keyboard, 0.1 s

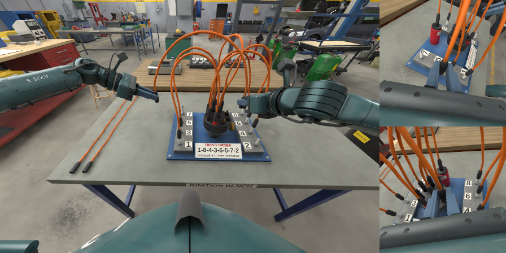R 186 235 378, -26 51 82, 95 0 31, 15. L -139 248 442, 83 52 22, 26 -2 -96, 15. Base. Head 0 43. Camera 462, 0 68 73, 100 0 0

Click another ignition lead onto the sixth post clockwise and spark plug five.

R> a3 f4 w10 e1 x15 L> d12 f9 w10 x15
